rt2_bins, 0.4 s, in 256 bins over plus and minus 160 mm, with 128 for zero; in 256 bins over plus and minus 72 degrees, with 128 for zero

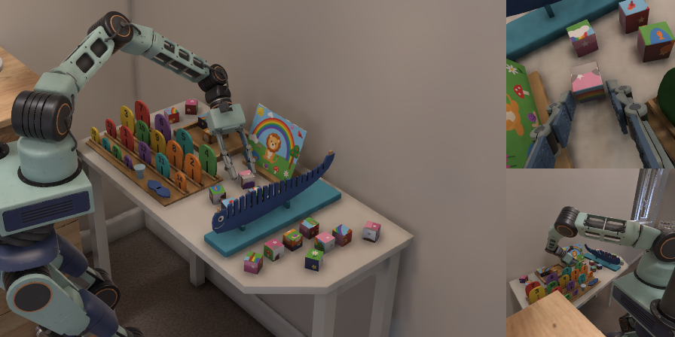R 560 52 31, -4 -76 -64, -100 5 0, 44. Base. Camera -292 -1671 1312, 38 74 -55, 89 -45 1

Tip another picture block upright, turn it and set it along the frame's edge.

0 128 128 127 128 128 128 174 128 128 128
